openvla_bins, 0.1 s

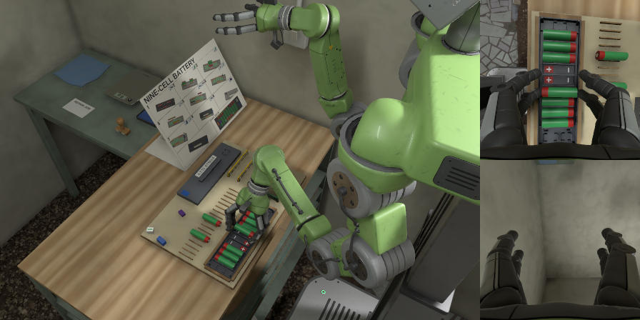R -16 -403 1123, -84 -26 48, -52 64 -56, 126, tips 18 -74 147, 18 74 147, -18 74 147, -18 -74 147. L 8 211 1231, -28 84 46, -85 -44 29, 58, tips 18 37 147, 18 -37 147, -18 -39 147, -18 38 146. Base. Camera 1120, 0 -67 -75

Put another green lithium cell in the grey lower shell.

128 128 128 128 128 128 255 128 128 128 128 128 128 128 128 128 128 128 128 128 129 129 128 128 128 117 128 128 128 128 128 128 128 129 128 128 127 129 128 128 128
